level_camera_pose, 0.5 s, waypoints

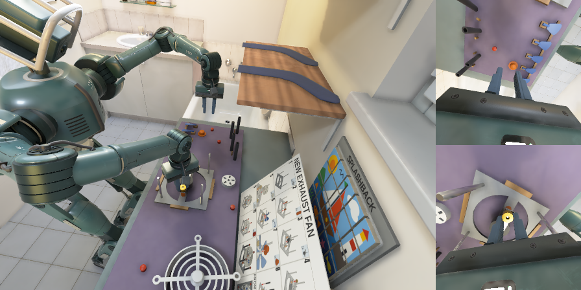R -83 604 454, 1 100 1, -85 1 -53, 21. L -3 486 770, 0 100 1, -100 0 5, 26. Base. Camera 675, 5 66 75, 100 -7 0
R479651364501600501415501447021 L499622442500600501400500505026 B500500500

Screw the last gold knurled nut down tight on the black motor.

R479651363501600500407501536032 L499621442
